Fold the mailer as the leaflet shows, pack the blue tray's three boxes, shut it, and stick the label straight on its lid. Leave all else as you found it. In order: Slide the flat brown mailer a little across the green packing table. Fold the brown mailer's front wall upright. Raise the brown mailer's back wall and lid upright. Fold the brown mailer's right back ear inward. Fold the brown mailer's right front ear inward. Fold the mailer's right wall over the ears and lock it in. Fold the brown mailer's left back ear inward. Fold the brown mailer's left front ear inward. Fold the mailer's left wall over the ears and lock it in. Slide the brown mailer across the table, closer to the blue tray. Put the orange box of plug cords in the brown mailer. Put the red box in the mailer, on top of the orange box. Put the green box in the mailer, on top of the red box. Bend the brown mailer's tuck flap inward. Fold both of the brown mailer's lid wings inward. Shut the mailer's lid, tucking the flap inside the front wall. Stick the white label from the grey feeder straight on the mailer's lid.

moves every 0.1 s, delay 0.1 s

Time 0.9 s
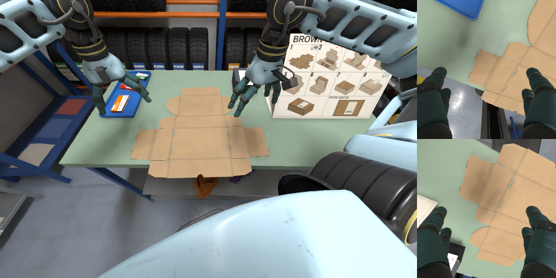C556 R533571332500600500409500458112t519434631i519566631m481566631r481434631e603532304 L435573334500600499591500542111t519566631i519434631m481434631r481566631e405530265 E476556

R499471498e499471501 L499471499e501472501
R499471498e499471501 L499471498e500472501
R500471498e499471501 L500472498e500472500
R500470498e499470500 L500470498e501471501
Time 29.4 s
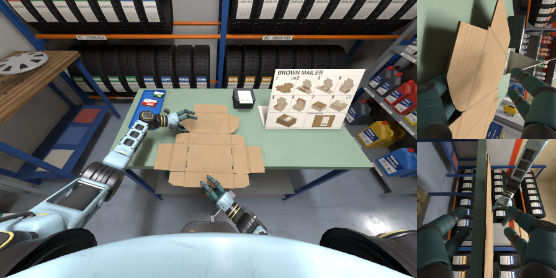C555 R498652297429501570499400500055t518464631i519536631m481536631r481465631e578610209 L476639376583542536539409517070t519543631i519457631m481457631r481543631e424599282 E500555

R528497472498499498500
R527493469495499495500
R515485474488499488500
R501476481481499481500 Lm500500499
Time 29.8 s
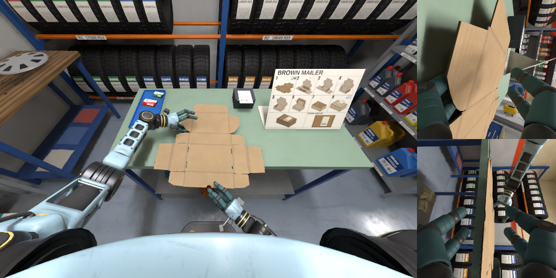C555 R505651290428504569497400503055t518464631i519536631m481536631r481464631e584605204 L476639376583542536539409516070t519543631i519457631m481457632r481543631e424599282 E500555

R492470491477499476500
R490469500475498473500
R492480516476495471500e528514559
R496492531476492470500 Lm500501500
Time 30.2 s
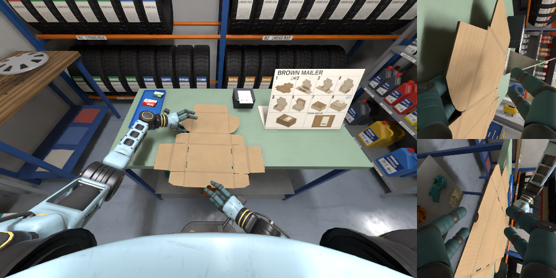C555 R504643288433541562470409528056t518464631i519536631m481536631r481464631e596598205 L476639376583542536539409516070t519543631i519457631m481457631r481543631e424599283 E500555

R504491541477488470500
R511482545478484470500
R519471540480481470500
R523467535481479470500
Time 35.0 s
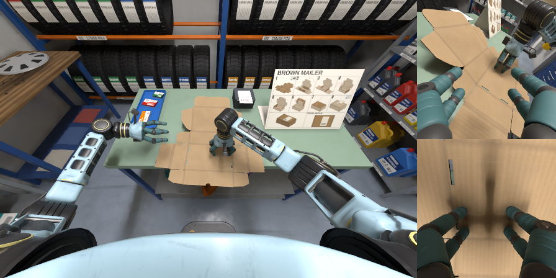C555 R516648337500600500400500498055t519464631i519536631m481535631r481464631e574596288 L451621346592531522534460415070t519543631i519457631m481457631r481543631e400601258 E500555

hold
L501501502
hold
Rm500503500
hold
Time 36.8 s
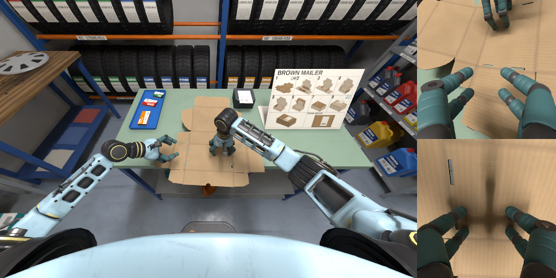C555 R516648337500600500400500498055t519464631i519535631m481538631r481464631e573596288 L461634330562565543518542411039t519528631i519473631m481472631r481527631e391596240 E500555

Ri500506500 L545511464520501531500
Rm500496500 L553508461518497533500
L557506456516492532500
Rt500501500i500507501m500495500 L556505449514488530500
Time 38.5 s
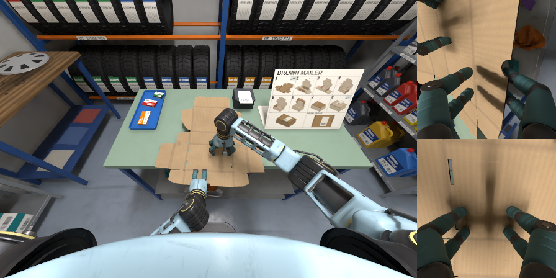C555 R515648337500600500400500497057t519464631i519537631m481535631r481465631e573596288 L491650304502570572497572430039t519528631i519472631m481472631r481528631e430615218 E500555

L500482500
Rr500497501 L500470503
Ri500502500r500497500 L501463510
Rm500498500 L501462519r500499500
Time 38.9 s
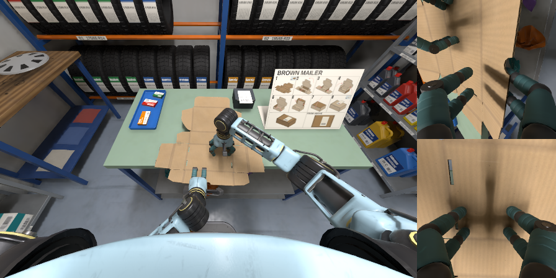C555 R515648337500600500400500498057t519463632i519537631m481535631r481465631e573596288 L491644304502570572497572430040t519529632i519472631m481472631r481530631e431615217 E500555

Rt500501500 L502466529499500500500e517509524
Rm500499500 L502474537497500500500t500497499i500501500m500501500r500498500
L503485544494500500500t500492498i500508498m500507498r500491498
Ri500501501 L503495545492500500500t500487497i500515496m500515496r500483496
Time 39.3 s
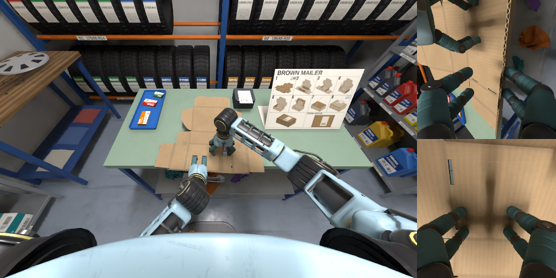C555 R516648338500600500400500498057t519464631i519537631m481535631r481463631e573596288 L492634313502571570497570429044t519533632i519473631m481472631r481533632e436617224 E500555

Rm500499500 L503504541491500500500t500487497i500515496m500515496r500483496
L502510535492500500500t500494499i500503499m500503499r500493499
L501513527493500500500t500497500m500498501r500495500
Ri500500501 L500512520495500500500t500497500i500497501m500498501r500497500
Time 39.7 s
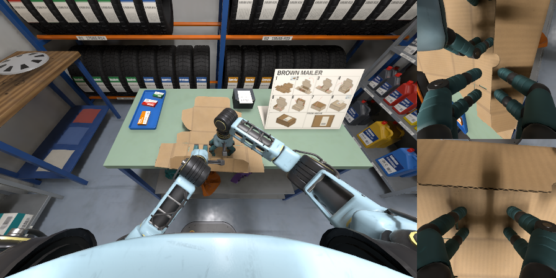C555 R515648337500600500400500498057t519464631i519537631m481535631r481464631e573596288 L492636325502578563497563422022t519524630i519485628m481484628r481520629e444619235 E500555

Rm500499500 L500508512t500504502i500488503m500489503r500508502
Rm500500501r500499500 Lt500505502
Rt500501500m500501500 Lr500510502
Ri500499500 Lr500508501
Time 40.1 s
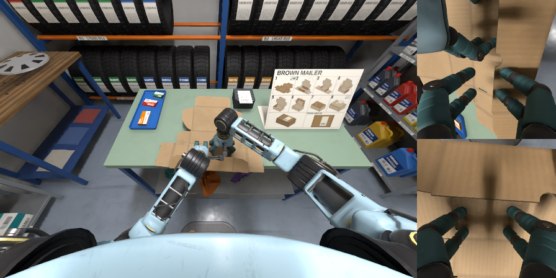C555 R516648338500600500400500498057t518464631i519537631m481535631r481463631e573596289 L492636328503580560497560420034t519526630i519476631m481476631r481522630e446619240 E500555

L500508506t500504502m500498500r500508501
hold
Ri500498501 Lr500506501
Rm500502501
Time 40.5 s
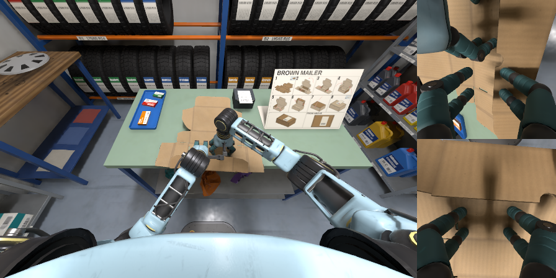C555 R516648338500600500400500498057t518464631i519537631m481535631r481463631e573596289 L492636328503580560497560420038t519527631i519472631m481472631r481528631e446619240 E500555

Rr500501500
Lt500505502r500503501
Ri500497501
Lr500502501
Rm500503500 Lr500501501
Rt501500501
Ri500496500
Rm500503500 Lr500500501
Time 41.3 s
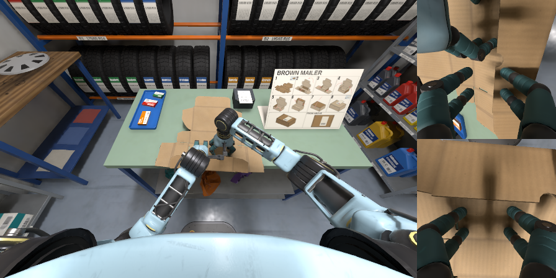C555 R516648338500600500400500498057t518464631i519537631m481536631r481463631e573596289 L492636328503580560497560420039t518527631i519472631m481472631r481530631e446619240 E500555

Lt500506502
hold
Ri500496500 Lt500506501r500499500
hold
Ri500495500 Lr500498500
Lr500498500
Ri500495501 Lr500497500
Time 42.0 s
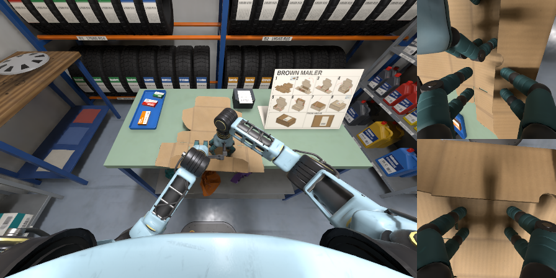C555 R515648338500600500400500498057t518464631i519537631m481537631r481464631e573596289 L492636328503580559497560420039t518527631i519472631m481472631r481530631e446619240 E500555

Rm500501501
hold
Rt501501500i500495500 Lr500496500
Rm500501500 Lt500507501
Ri500494500 Lr500496499
Lr500495499
hold
hold
Rt501502501 Lr500496500
hold
hold
Rm500501500
Rm500500501
Ri500493500m500499500
Rm500499500 Lt500507502r500497500
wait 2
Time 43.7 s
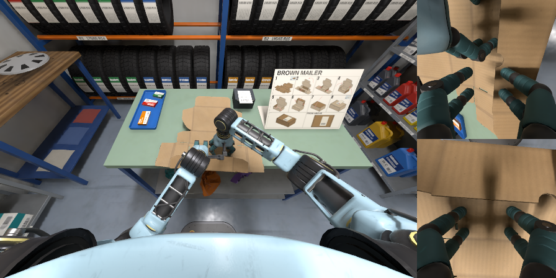C555 R515648338500600500400500497057t519464631i519536631m481536631r481464631e573596289 L492636328503580560497560420039t518528631i519472631m481472631r481528631e446619240 E500555

hold
Rt501502500 Lt501508502
hold
hold
Lr500499501
Rt500503500
hold
hold
Ri500493500 Lt500507502r500501500
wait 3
Lt500507501r500501500
Lr500502500
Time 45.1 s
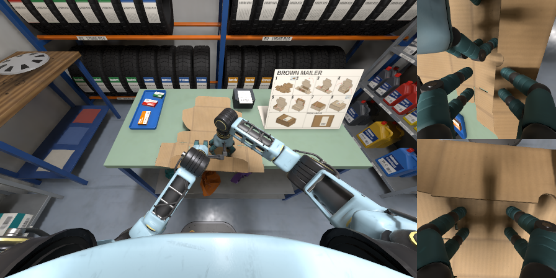C555 R515648338500600500400500498056t519464631i519536631m481536631r481464631e573596288 L492636328503580560497560420040t519528631i519472631m481472631r481527631e446619240 E500555

Rt501504500
hold
Rm500499500 Lr500502500
hold
Lr500502500
Lr500502500
Rt500504501r500500501
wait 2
Rt500503500 Lr500499500
Rr500499500
hold
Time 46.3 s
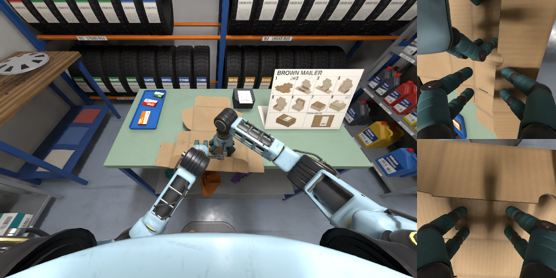C555 R515648338500600500400500498056t519464631i519536631m481536631r481464631e573596289 L492636328504580560497560420039t519528631i519472631m481472631r481529631e446619240 E500555

hold
Rm500499500
hold
hold
hold
Rr500499500
Lr500499501
hold
hold
Rm500498500 Lr500498501
Lr500498500
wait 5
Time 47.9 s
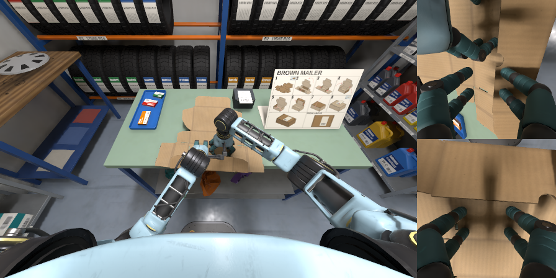C555 R515648338500600500400500498056t519464631i519536631m481536631r481464631e573596289 L492636328503580560497560420039t519528631i519472631m481472631r481528631e446619240 E500555

hold
Ri500494501
hold
Rt499503500
Rm500499500
Rm500501500r500498500
hold
Rt500502500
hold
Ri500495500
Rr500499500 Lr500498500
hold
Rt501502500
hold
hold
Rm500501500
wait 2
Ri500496500 Lr500497500
Rt500502501
hold
Rr500499501
Rr500500501
Rm500501500r500501500 Lr500497500
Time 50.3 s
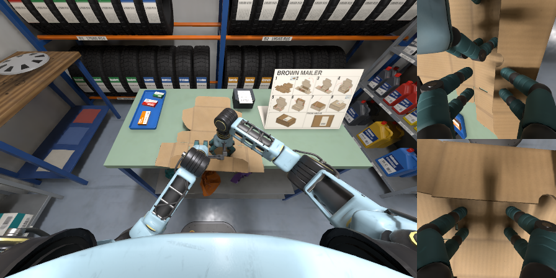C555 R516648338500600500400500498055t518465631i519536631m481536631r481463631e573596289 L492636328503580560497560420039t519528631i519472631m481472631r481528631e446619240 E500555

Rt501501501 Lr500497500
Ri500496501m500501501 Lt500508501r500497499
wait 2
Rm500502500 Lt500508502
Rt501500500m500502500
Lr500501501
Lr500502501
hold
Rt500499500
Ri500497500 Lr500502501
Lr500503501
hold
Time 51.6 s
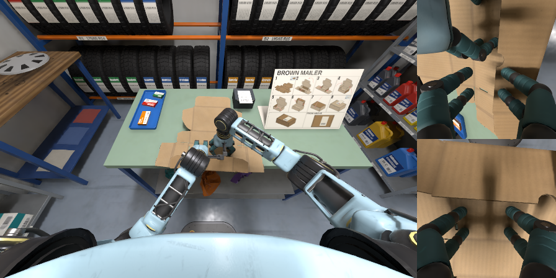C555 R515648338500600500400500497055t519464631i519536631m481536631r481464631e573596289 L492636328503580560497560420040t518528631i519472631m481472631r481526631e446619240 E500555

Lt501507502
Lr500504501
Lr500504500
Lr500504500
Ri500498500 Lt500507501
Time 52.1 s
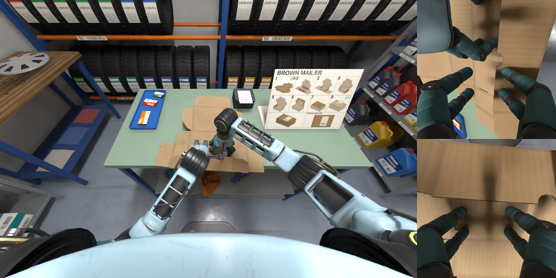C555 R515648338500600500400500498055t519464631i519535631m481536631r481464631e573596289 L492636328503580560497560420040t519528631i519472631m481472631r481528631e446619240 E500555

Lr500500499
Lr500498500
hold
Ri500498501
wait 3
Lr500498500
Rt500499501r500501501
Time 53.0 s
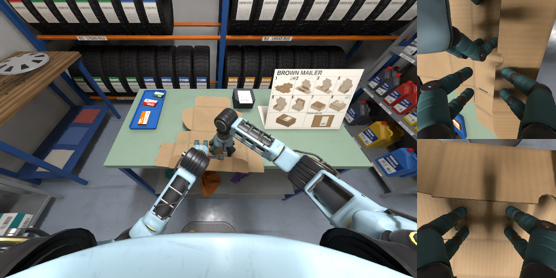C555 R516648338500600500400500498055t519464631i519536631m481536631r481464631e573596289 L492636328503580560497560420039t519528631i519472631m481472631r481529631e446619240 E500555

hold
Ri500499501
hold
Lt500507502
Rt500498500 Lr500497500
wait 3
Lr500499500
Rr500500499
Rm500499500
Lr500499500
Lr500501500
Ri500500501
Rt500498501r500500501 Lt500507501
hold
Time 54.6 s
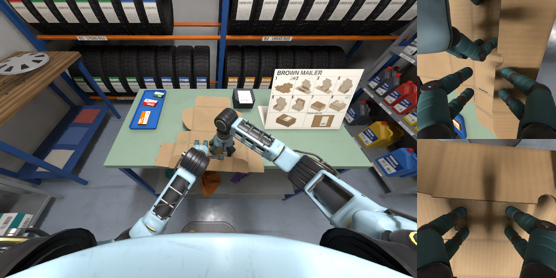C555 R515648338500600500400500498055t518464631i519535631m481537631r481464631e573596288 L492636328503580560497560420039t519528631i519472631m481472631r481527631e446619240 E500555

hold
Ri500501500
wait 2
Rm500499500
hold
Lr500501501
Rm500498500
Ri500501501 Lr500502501
Ri500502501
hold
Rr500500499
Rt500497500
Lt500507502
hold
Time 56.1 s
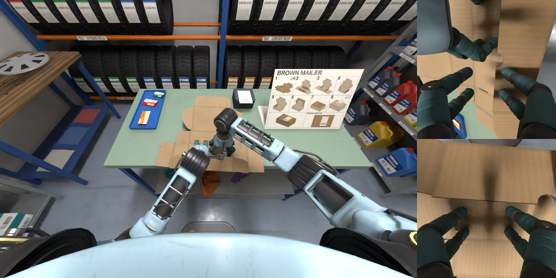C555 R515648338500600500400500498055t518464631i519535631m481537631r481464631e573596289 L492636328503580560497560420039t519528631i519472631m481472631r481527631e446619240 E500555

Rm500498500r500500501 Lr500503500
hold
Ri500503501
Rm500497500 Lr500501500
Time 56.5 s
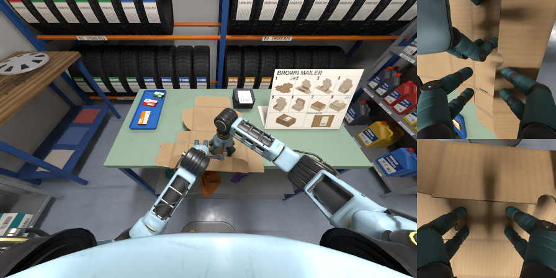C555 R515648338500600500400500498055t518464631i519535631m481536631r481464631e573596289 L492636328503580560497560420039t519528631i519472631m481472631r481530631e446619240 E500555

Lr500499500
Lr500498500
Lt500507501
hold
Ri500504501m500499501
hold
Rt501498501r500499500
Lr500498500
Rm500499500
Rm500499500
Rm500500499
Rm500501500
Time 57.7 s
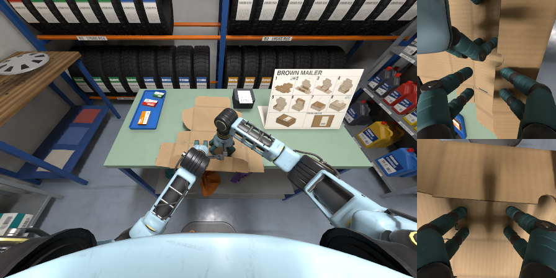C555 R515648338500600500400500497055t519464631i519536631m481535631r481464631e573596288 L492636328503580560497560420039t519528631i519472631m481472631r481529631e446619240 E500555

Rt500497501
hold
Lr500497500
hold
Rt500496500
L500507504
L499502496504499501500
L499496486507499501500
Rr500501500 L499492473509500500500
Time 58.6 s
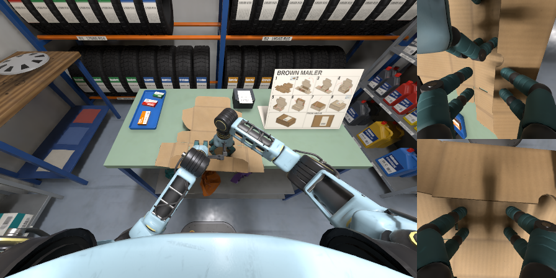C555 R515648338500600500400500498055t519464631i519536631m481535631r481464631e573596288 L492636328503580560497560420039t519528631i519472631m481472631r481528631e446619239 E500555

Ri500504500 L498490464511500500500r500501500
Rm500502500 L498492461510500500500t500498500
L499496464508500500500t500494499r500502500
Ri500504501 L500498475505500500500
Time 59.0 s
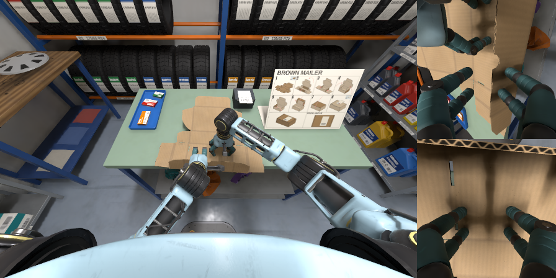C555 R515648337500600500400500498055t519464631i519536631m481536631r481464631e573596288 L492633317503573569497569427046t519534632i519472631m481472631r481527631e440618229 E500555

Rt500496501 L500500486t500496499
Rr500501501
Rm500502501
Rt500495501 L500501501
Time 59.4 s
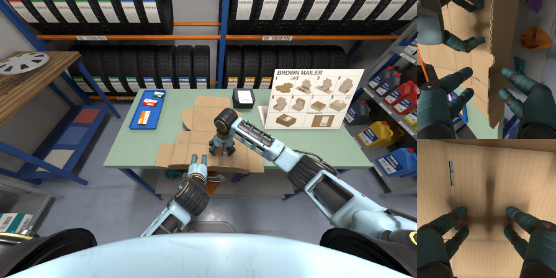C555 R515648337500600500400500498055t519464631i519536631m481536631r481464631e573596288 L492632311503570572497572430040t519529631i519472631m481472631r481528631e436617223 E500555

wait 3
Rt500495500 L500501502
L500502502e497500503
Rm500503501
Rr500501500
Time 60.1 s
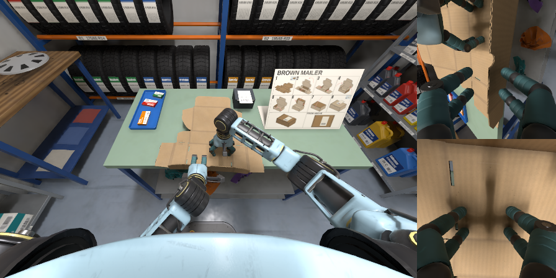C555 R515648337500600500400500498057t519463631i519536631m481536631r481464631e573596288 L491632311503570572497572430040t519528631i519472631m481472631r481528631e436617223 E500555

Ri500504501
Rt500501500i500498500m500497500r500504500
Rt500506500i500491499m500491499r500509499
Rt500509499i500487498m500487498r500513498 L499494501t500508500i500492500m500492500r500508500
L498481500500501500500
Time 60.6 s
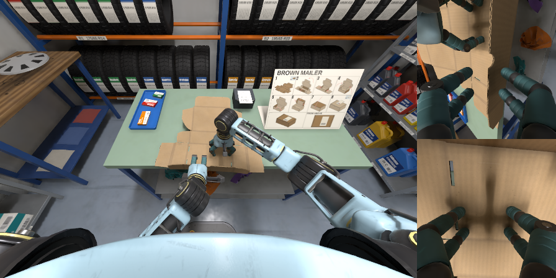C555 R515648337500600500400500498058t519462631i519536631m481536631r481464631e573596288 L491633311503570572497572430040t519528631i519472631m481472631r481528631e436617223 E500555

Ri500492499m500491499r500506499 L497473503496503501500
Rt500506500i500499500m500497500r500498500 L495475510488507502500
Rt500504500i500503501m500499500r500495501 L489482515479512503500
Rt500503501i500505501m500500501r500494501 L480487517474517504500
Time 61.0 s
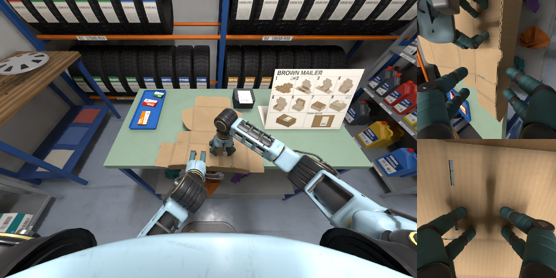C555 R516648337500600500400500497047t519464630i519527630m481531630r481475630e573596288 L490626311504573569495569428055t519536631i519465631m481465631r481535631e438618226 E500555

Rt500502501i500505501m500501501r500495501 L471490517476523504500
Rt500501501i500506501m500501501r500494501 L465494519482530504500
Rm500502501 L462498522490535502500
Rr500495501 L460501525496537501500
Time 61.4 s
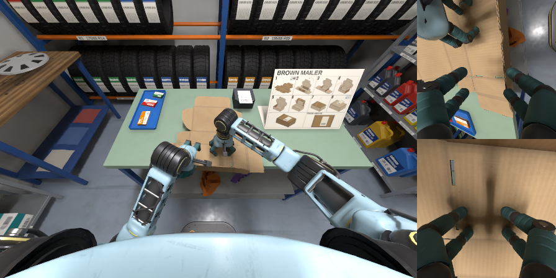C555 R515648337500600500400500497047t519465631i519529630m481532630r481471630e573596288 L482623316514588545473547416055t519536631i519464631m481464631r481536631e442619239 E500555

Ri500505501 L460502527499538499500
Ri500505501 L460503528500538499500
Rt500500501m500503501 L458503531499533495500e463489530
L454504537494523488500e458483537
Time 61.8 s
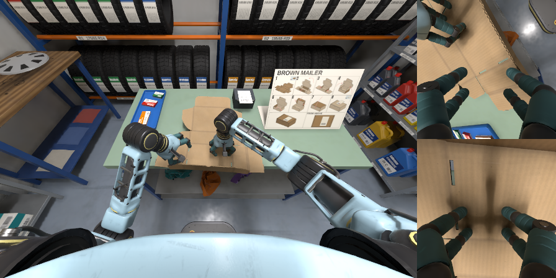C555 R516648337501600500400501497048t519465631i519529630m481532630r481469630e573596288 L470624324530590532440544433055t519536631i519464631m481464631r481536631e432617248 E500555

L454502540488509482500e456478538
Ri500505501 L460500538483494479500e459476533
Rr500496500 L469499532481483479500e470479524
L477499526480476481500e485487516
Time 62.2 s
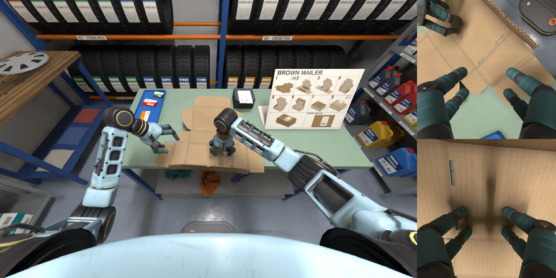C555 R516648337501600500400501497049t519465631i519530630m481532630r481469631e573596288 L456625335549586516437548439055t519536631i519464631m481464631r481536631e419611259 E500555

L483500522480473482500
L486501520479471483500
Ri500505501 L489502519479471484500
L491502519479472485500
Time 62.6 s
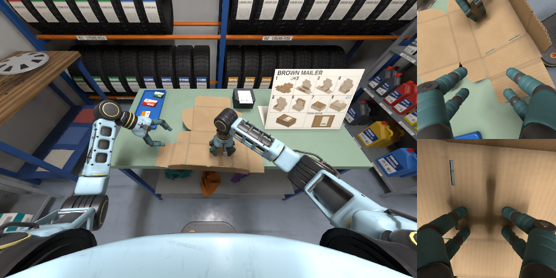C555 R516648337501600500400501497049t519465631i519530630m481532630r481465631e573596288 L449624343563577513467541415055t519536631i519464631m481464631r481536631e416608264 E500555

L492502519478472485500
L494502520478473485500
L496502520477473485500
L498502520477474485500
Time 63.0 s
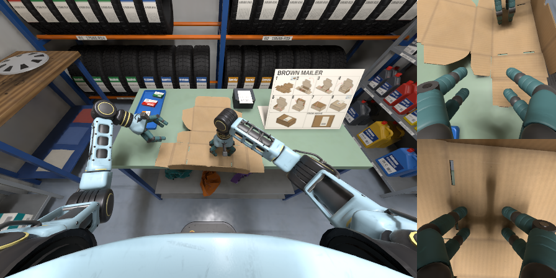C555 R516648337501600500400501497049t519465631i519530630m481532630r481465631e573596288 L446625350571568516503521402055t519536631i519464631m481464631r481536631e419607268 E500555

L499502520476474485500
L501503521476475485500
L503503521475475485500
L505503521474476485500
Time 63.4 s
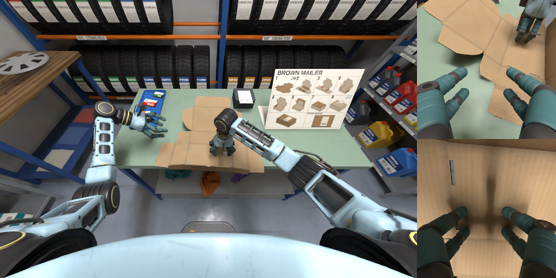C555 R516648337501600500400501497049t519465631i519530630m481532630r481465631e573596288 L446625356577560521532491406055t519536631i519464631m481464631r481536631e422606272 E500555

L507503521474476485500
L508504521474477485500
L509504521474477485500
L510503522474477485500
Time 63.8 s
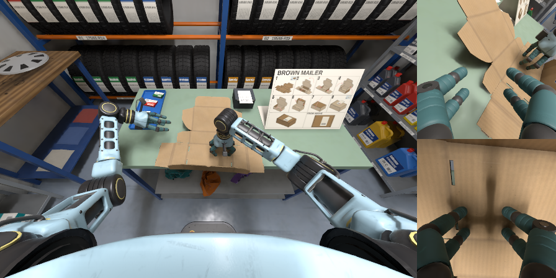C555 R516648337501600500400501497049t519465631i519530630m481532630r481465631e573596288 L448626363581553525551458425055t519536631i519464631m481464631r481536631e426604277 E500555

L510503521474477485500
L510503521474477485500
L510504521473477485500
L510504521473477484500
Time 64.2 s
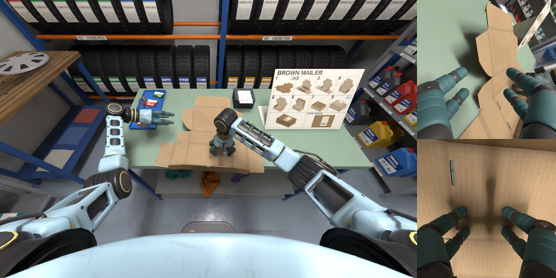C555 R516648337501600500400501497049t519465631i519530630m481532630r481465631e573596288 L450627370583547531556430456055t519536631i519464631m481464631r481536631e429602281 E500555

L510506521474477485500
L512510521475478485500
L514519517478481487500
L517530511485487492500
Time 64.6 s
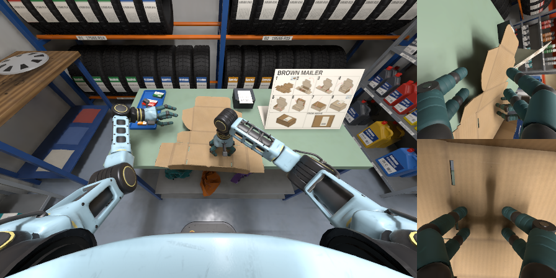C555 R516648337501600500400501497049t519465631i519530630m481532630r481465631e573596288 L454628377582542539548413494055t519536631i519464631m481464631r481536631e433600284 E500555

L522532505492494496500
L530524501497499499500
L537514499499503500500
L542506498500505500500
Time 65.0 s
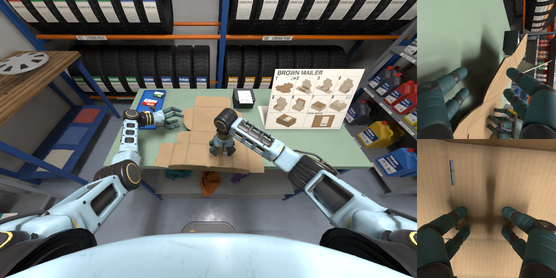C555 R516648337501600500400501497049t519465631i519530630m481532630r481465631e573596287 L460637380581541542541409510055t519536631i519464631m481464631r481536631e436599285 E500555

L544503498500506500500
L544501498500506500500
L537500499500505501500
L524500499
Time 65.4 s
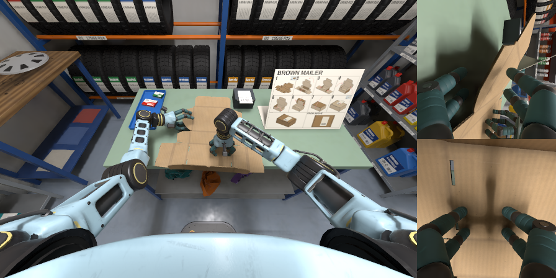C555 R516648337501600500400501497049t519465631i519530630m481532630r481465631e573596288 L474639379584541537541409508055t519536631i519464631m481464631r481536631e441599286 E500555

hold
hold
hold
hold
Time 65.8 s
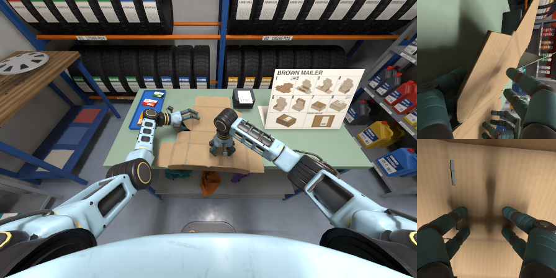C555 R516648337501600500400501497049t519465631i519530630m481532630r481465631e573596288 L480639379584542534542410507055t519536631i519464631m481464631r481536631e444598286 E500555

hold
hold
L500500500
L500500499
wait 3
L501494497505506501500
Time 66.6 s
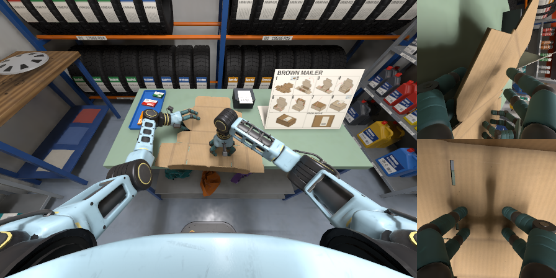C555 R516648337501600500400501497049t519465631i519530630m481532630r481465631e573596288 L480639378584542534542410507055t519536631i519464631m481464631r481536631e444599286 E500555

L502488493511511502500
L502480487518516504500
L503476481524519505500
L503473475529520505500
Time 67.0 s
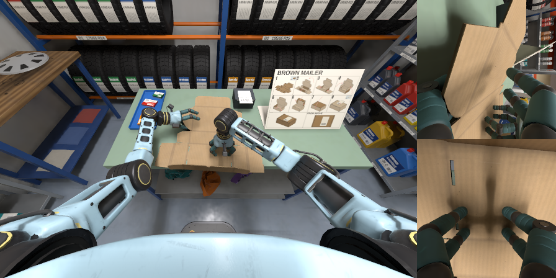C555 R516648337501600500400501497049t519465631i519530630m481532630r481465631e573596287 L481635376586541530544411494056t519536631i519464631m481464631r481536631e444599285 E500555

L503474471531520505500
L502476467532519504500
L502479465532518504500
L501484464531517503500
